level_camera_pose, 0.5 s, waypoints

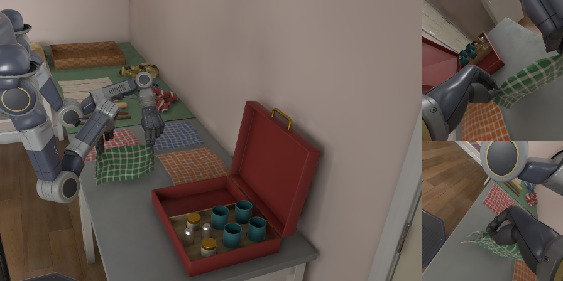R -366 797 1382, 1 100 0, -39 0 92, 0, tips 12 47 121, 23 50 125, 6 61 123, -10 43 56, -22 41 51. L -197 795 1456, 0 100 0, -39 0 92, 0, tips 17 -43 124, 23 -56 124, 6 -48 126, -10 -43 56, -22 -41 51. Base. Camera 952, 3 47 88, 100 -5 0
R408699596501600500461500592000t500500500i500500500m500500500r500500500l500500500 L451699614500600500461500592000t500500500i500500500m500500500r500500500l500500500 B500500500

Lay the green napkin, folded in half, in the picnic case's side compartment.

R409699596500600500461500592000t505507497i497490496l501499501 L452699614500600500461500592000t501472486i498511495m498515491 B583448501
